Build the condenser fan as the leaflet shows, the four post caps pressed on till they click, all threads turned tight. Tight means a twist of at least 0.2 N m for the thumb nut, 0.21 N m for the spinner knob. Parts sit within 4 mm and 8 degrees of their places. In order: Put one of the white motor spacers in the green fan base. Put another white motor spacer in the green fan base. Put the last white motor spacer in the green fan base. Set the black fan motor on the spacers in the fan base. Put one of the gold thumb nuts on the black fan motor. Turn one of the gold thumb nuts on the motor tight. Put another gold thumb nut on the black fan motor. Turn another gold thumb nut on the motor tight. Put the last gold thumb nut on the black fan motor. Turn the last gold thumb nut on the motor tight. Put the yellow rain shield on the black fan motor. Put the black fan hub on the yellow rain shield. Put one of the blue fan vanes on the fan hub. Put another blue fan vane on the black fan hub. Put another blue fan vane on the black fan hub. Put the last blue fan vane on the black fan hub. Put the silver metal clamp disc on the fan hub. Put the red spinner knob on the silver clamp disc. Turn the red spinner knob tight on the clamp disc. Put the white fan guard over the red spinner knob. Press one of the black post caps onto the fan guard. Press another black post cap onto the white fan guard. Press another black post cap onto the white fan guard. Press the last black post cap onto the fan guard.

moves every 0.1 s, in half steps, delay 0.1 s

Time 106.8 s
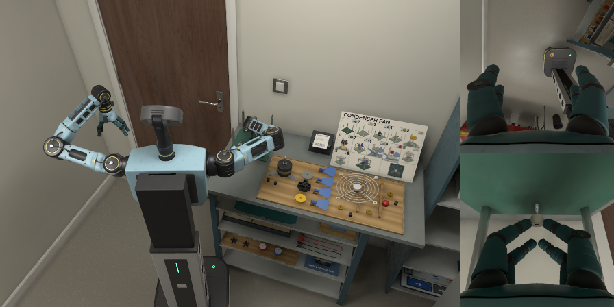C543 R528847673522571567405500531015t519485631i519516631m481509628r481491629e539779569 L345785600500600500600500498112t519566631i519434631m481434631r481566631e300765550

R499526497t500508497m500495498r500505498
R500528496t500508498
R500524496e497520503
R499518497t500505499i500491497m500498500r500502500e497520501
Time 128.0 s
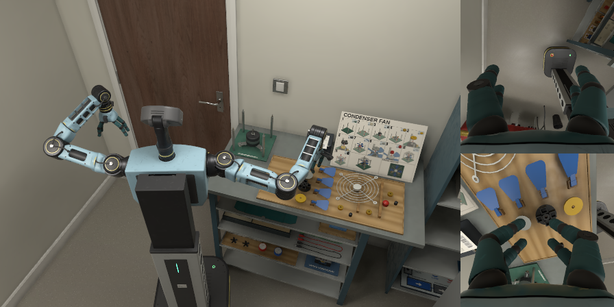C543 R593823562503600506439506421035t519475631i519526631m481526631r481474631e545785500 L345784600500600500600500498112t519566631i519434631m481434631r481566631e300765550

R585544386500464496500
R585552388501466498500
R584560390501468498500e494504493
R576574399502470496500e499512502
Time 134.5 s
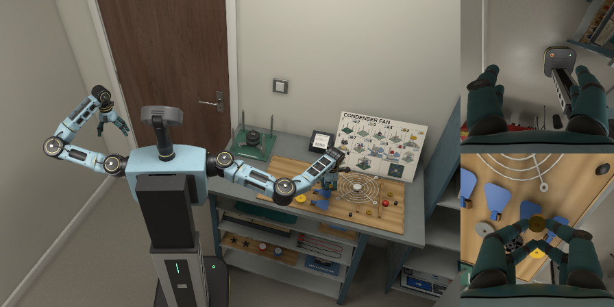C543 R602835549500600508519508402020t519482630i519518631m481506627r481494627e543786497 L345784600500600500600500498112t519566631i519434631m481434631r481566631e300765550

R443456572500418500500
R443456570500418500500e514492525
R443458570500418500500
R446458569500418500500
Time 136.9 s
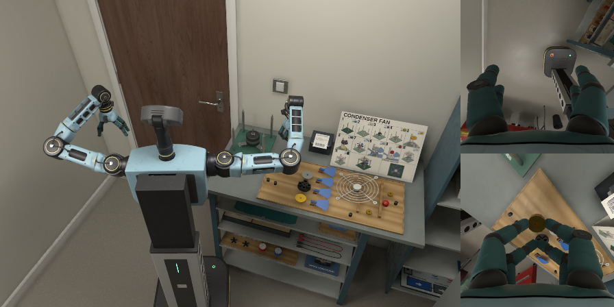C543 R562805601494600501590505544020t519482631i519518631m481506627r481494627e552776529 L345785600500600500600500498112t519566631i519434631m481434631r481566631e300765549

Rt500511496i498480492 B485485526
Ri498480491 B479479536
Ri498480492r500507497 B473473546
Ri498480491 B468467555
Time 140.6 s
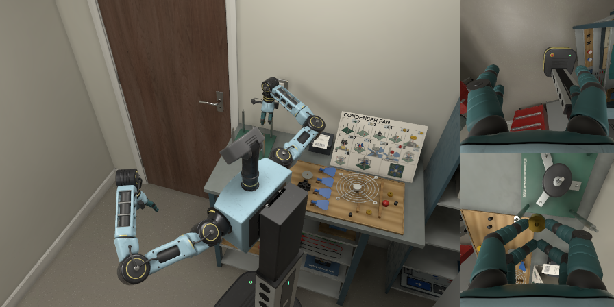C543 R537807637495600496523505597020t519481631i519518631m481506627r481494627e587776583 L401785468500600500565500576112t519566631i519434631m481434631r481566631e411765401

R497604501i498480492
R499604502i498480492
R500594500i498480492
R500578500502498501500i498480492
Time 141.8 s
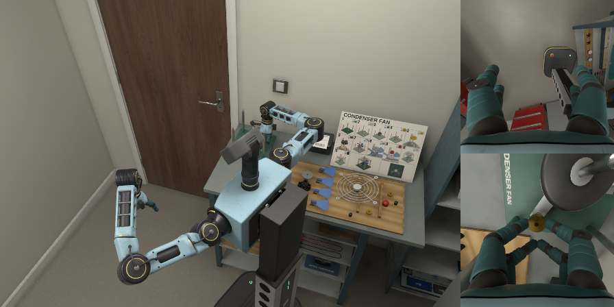C543 R537843638496600495523506597020t519481631i519518631m481506627r481494627e588777582 L401785468500600500565500576112t519566631i519434631m481434631r481566631e411765401

Ri498480492
Ri498480492
Ri498480492
Ri498480492
Ri498480492
Ri498480492
Ri498480492
Ri498480492
R501504498i498480492
R501512498i498480492
R503518499i498480492
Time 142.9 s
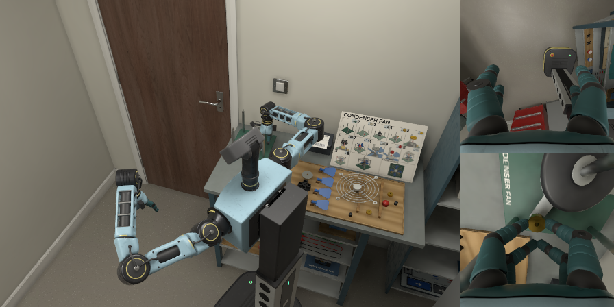C543 R537844638495600496523505597020t519481631i519518631m481506627r481494627e588778582 L401784468500600500565500576112t519566631i519434631m481434631r481566631e411765401

R503520499i498480492
R502520496i498480492
R501518498i498480492
R501514498i498480492
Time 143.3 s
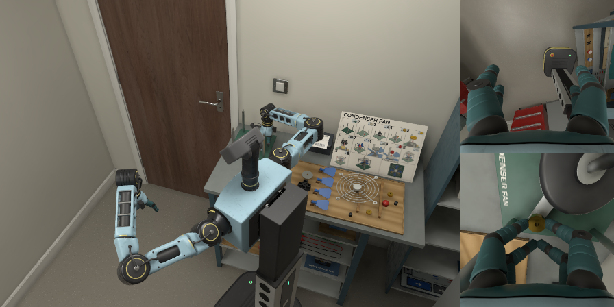C543 R537847638495600495523505597020t519481631i519518631m481506627r481494627e588778583 L401784468500600500565500576112t519566631i519434631m481434631r481566631e411765401

R501512498i498480492
R501508498i498480492
Ri498480492
Ri498480492
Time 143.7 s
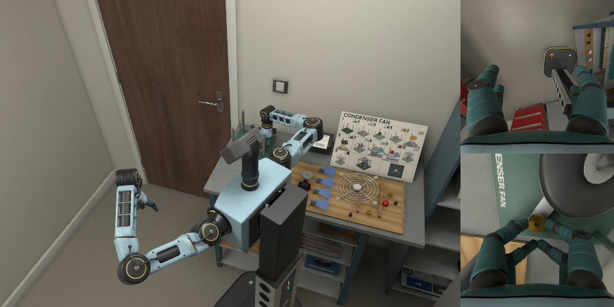C543 R537850638495600496523505597020t519481631i519518631m481506627r481494627e587778583 L401784468500600500565500576112t519566631i519434631m481434631r481566631e411765401

Ri498480492
Ri498480492
Ri498480492
R502500496i498480492
R502504496i498480492
R501508498t500508498i498485494m500495498r500505498
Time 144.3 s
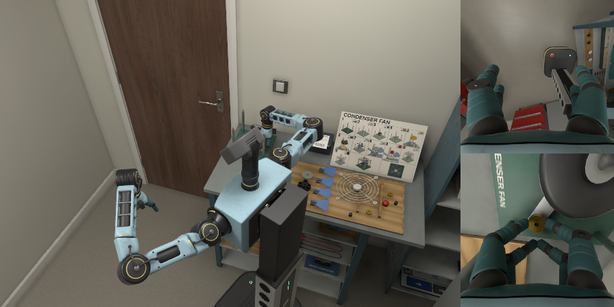C543 R537850638495600496523505597020t519481631i519518631m481506627r481494627e587778583 L401785468500600500565500576112t519566631i519434631m481434631r481566631e411765401

R501508498t500503499i499495498m500498499r500502499
Rt500499500i500501500m500501500r500499500
Rt500497500i500503500m500503500r500497500
Rt500496500i500504500m500504500r500496500
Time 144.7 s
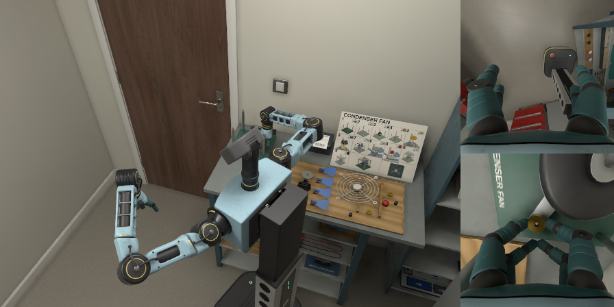C543 R537851638495600496523505597024t519480631i519520631m481507628r481492628e587778583 L401785468500600500565500576112t519566631i519434631m481434631r481566631e411765401

hold
Ri500501500
Rt500498500
R501496498497500501500
R501490498487506501500
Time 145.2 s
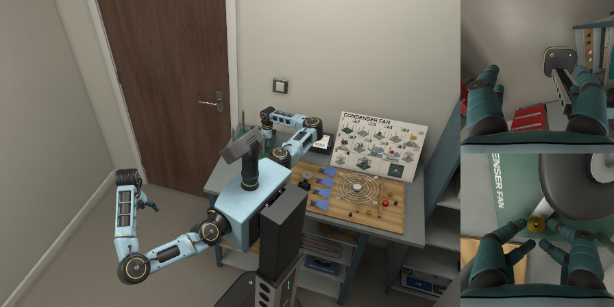C543 R537851638495600495523506597029t519477631i519522631m481510628r481489628e587778583 L401785468500600500565500576112t519566631i519434631m481434631r481566631e411765401

R500484500473514502500
R500480500465518505500t500501500m500505501r500495501
R502480501464520509500t500502500m500508502r500492502
R502480501467522512500i500501500m500509503r500491503
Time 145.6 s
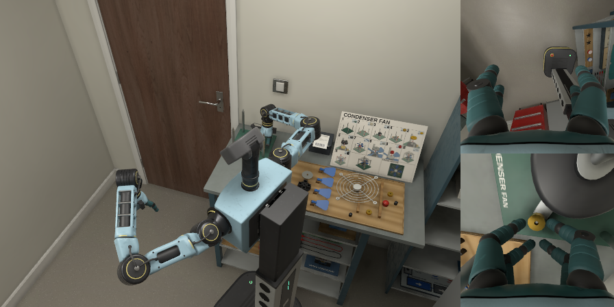C543 R537849638493598482530520593030t519476631i519522631m481512628r481488628e582778587 L401784468500600500565500576112t519566631i519434631m481434631r481566631e411765401

R504482500471520514500m500508502r500492502
R504490500486502518500
R508502501505482519500m500504501
R511510500519466523500r500498501
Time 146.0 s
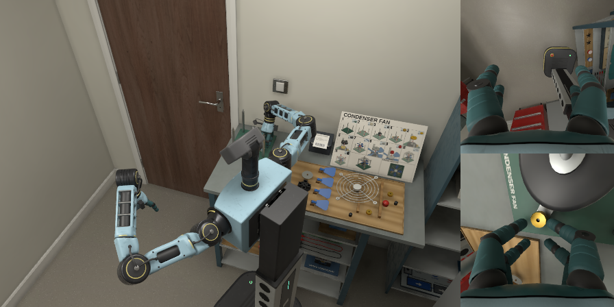C543 R537847638483593469534535587029t519477631i519522631m481521630r481479630e581778588 L401784468500600500565500576112t519566631i519434631m481434631r481566631e411765401

R513514501522462524500
R513514501522460526500
R510514502522462526500
R504514502522470524500
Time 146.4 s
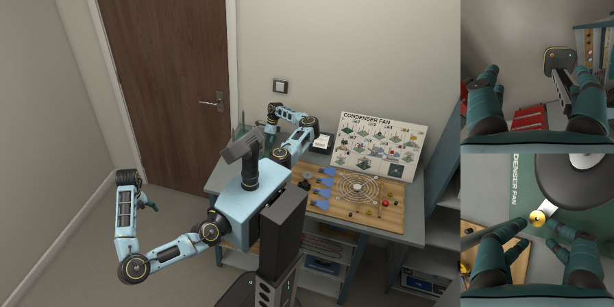C543 R539849639476594475509527596029t519477631i519523631m481522631r481478631e585778585 L401784468500600500565500576112t519566631i519434631m481434631r481566631e411765401

R500512500526480521500
R494512498527488518500e533504472 Le500498500
R495512496527490518500
R493512497526492517500
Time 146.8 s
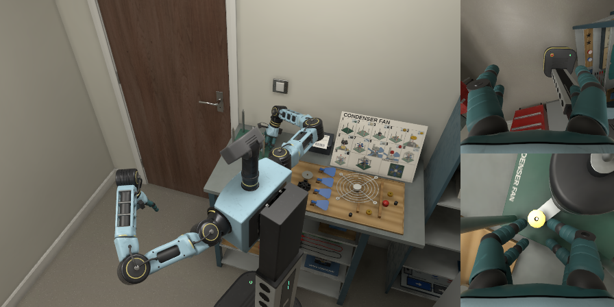C543 R539852639467593486495514599029t519478631i519523631m481522631r481478631e590778581 L401785468500600500565500576112t519566631i519434631m481434631r481566631e411765401

R493512497524492516500
R494508498516496513500
R499504497510498508500
hold
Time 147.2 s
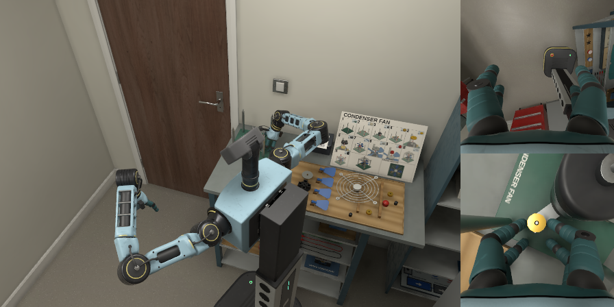C543 R537854639460591495490501600029t519478631i519523631m481522631r481478631e593779577 L401785468500600500565500576112t519566631i519434631m481434631r481566631e411765401

R501498498
hold
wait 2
R519498512
R531498524
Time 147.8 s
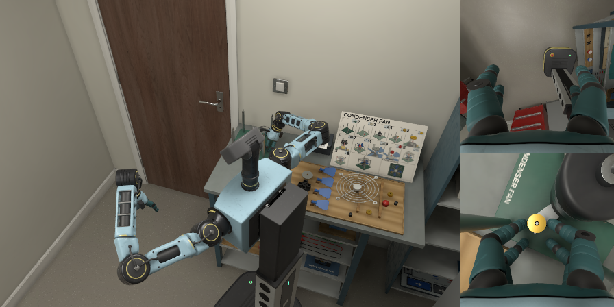C543 R537854639459591496490500600029t519478631i519523631m481522631r481478631e593779577 L401785468500600500565500576112t519566631i519434631m481434631r481566631e411765401

R522498520
R497498507
R476498496
R467498491
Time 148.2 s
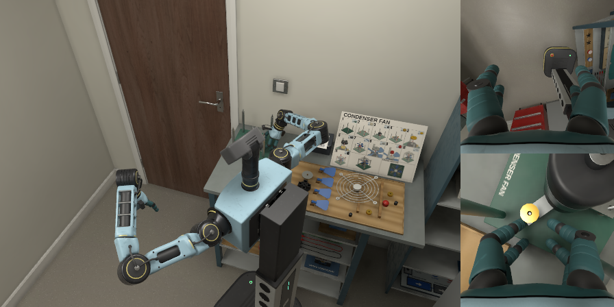C543 R540853642459591496490500600031t519476631i519523631m481522631r481478631e592779578 L401784468500600500565500576112t519566631i519434631m481434631r481566631e411765401

R474498485t500503500
R490498481
R514498486500500500500t500505499
R532498496
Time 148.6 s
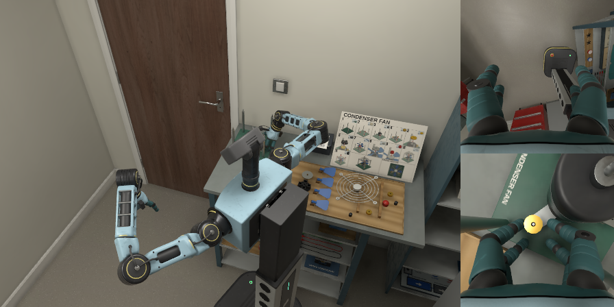C543 R537853640459591496490500600030t518477632i519523631m481522631r481478631e593778577 L401785468500600500565500576112t519566631i519434631m481434631r481566631e411765401

R534498512
R524500521t500499500
R502500516
R481500505
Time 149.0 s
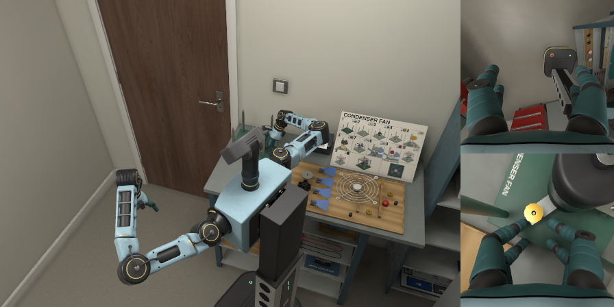C543 R541853642459591496490500599028t518479631i519523631m481522631r481478631e592778578 L401784468500600500565500576112t519566631i519434631m481434631r481566631e411765401

R468498493
R464496487
R474498483t501501500
R490498481t501503500
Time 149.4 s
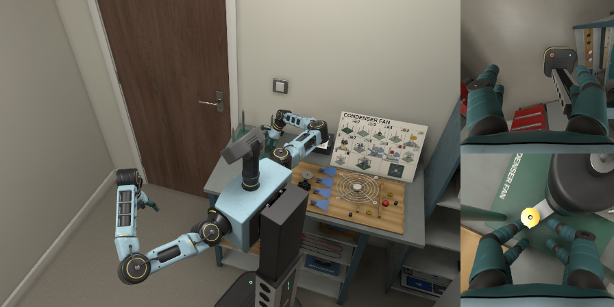C543 R538853641459591496490500599032t518475631i519523631m481522631r481478631e592778579 L402784468500600500565500576112t519566631i519434631m481434631r481566631e411765401

R514500486t501504500
R532498496
R537498511t500501500
R526498521
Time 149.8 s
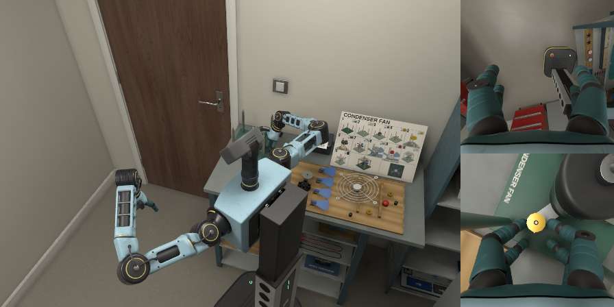C543 R539853640459591496490500599028t519478631i519523631m481522631r481478631e593778577 L401785468500600500565500576112t519566631i519434631m481434631r481566631e411765401

R501500518t500499500
R481500505
R468498493
R464498487
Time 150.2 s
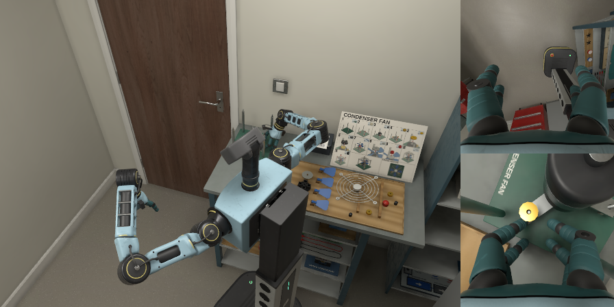C543 R540854642459591495490500599030t518477631i519523631m481522631r481478631e592778579 L401784468500600500565500576112t519566631i519434631m481434631r481566631e411765401

R474498483
R490498483t500503499e509504489
R515498489t500504499e514508482
R532498496
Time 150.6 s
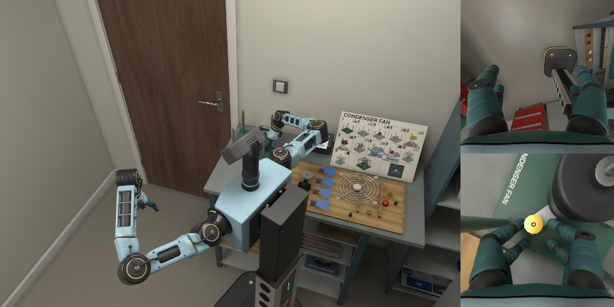C543 R537854640459591496490500599030t518476631i519523631m481522631r481478631e593779578 L401785468500600500565500576112t519566631i519434631m481434631r481566631e411765401

R535498510
R525500519t501500500
R502498516t500499500
R481500505
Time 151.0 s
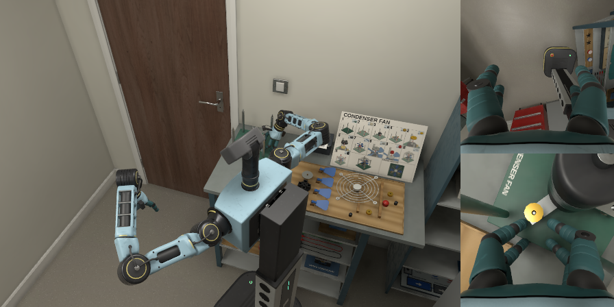C543 R541853642459591496490500599028t519478631i519523631m481522631r481478631e592779578 L401784468500600500565500576112t519566631i519434631m481434631r481566631e411765401

R470498494
R466498488
R474498483
R490498481t501503500
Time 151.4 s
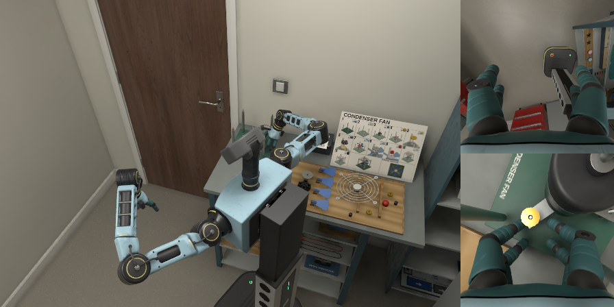C543 R538853641459591496490500599032t518474631i519523631m481522631r481478631e592779579 L401784468500600500565500576112t519566631i519434631m481434631r481566631e411764401

R514498486t501504500
R532498496
R534498512t500501500
R526498521
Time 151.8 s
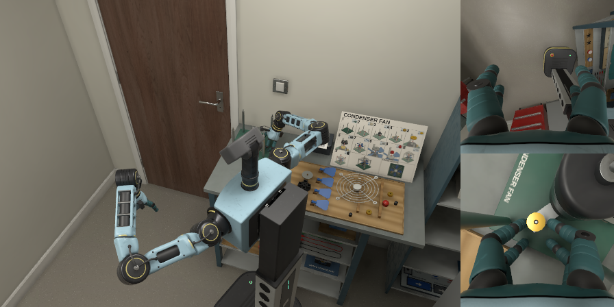C543 R539853640459591496490500599028t519478631i519523631m481522631r481478631e594779577 L401785468500600500565500576112t519566631i519434631m481434631r481566631e411765401

R502500516
R481500505t500499500
R468500493
R466498488
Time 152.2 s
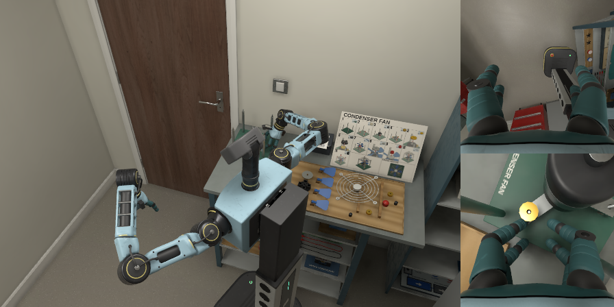C543 R540854642459591495490500599030t518477631i519523631m481522631r481478631e592779578 L401784468500600500565500576112t519566631i519434631m481434631r481566631e411764401

R474498483
R490498483t500503500
R513498488t500504499
R532498496
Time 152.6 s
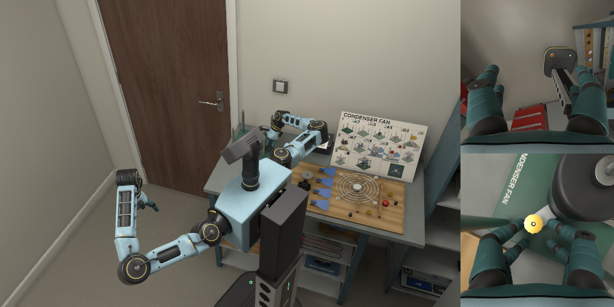C543 R537853640459591496490500599031t518476631i519523631m481522631r481478631e593779578 L401785468500600500565500576112t519566631i519434631m481434631r481566631e411764401

R535498510t500503499
R525498519t500501500
R502500516t500499500
R483500506
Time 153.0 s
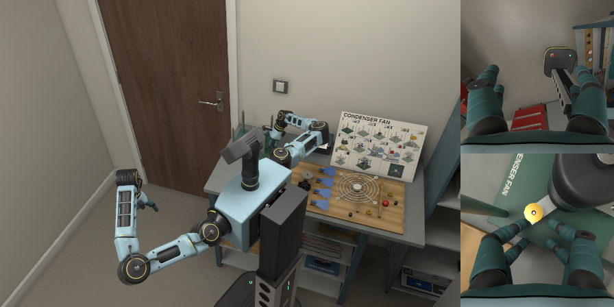C543 R541853642459591496490500599028t518479631i519523631m481522631r481478631e592779578 L401784468500600500565500576112t519566631i519434631m481434631r481566631e411765401

R470498494
R466496488
R474498483
R490498481t501503500
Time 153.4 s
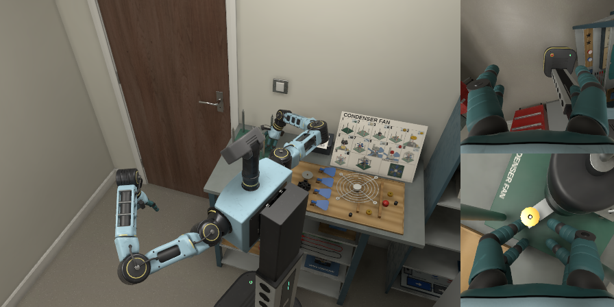C543 R538853641459591496490500599032t518474631i519523631m481522631r481478631e592778579 L401784468500600500565500576112t519566631i519434631m481434631r481566631e411764401

R514500486t501504500
R530498495
R535498510
R524498521t500499500
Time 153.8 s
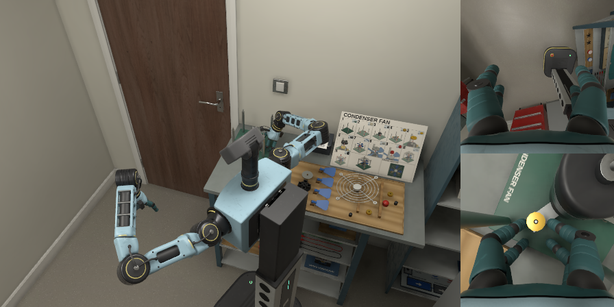C543 R539853640459591496490500599028t519478631i519523631m481522631r481478631e593778577 L401785468500600500565500576112t519566631i519434631m481434631r481566631e411765401

R502498516t500499500
R483500506
R469498496
R466498488
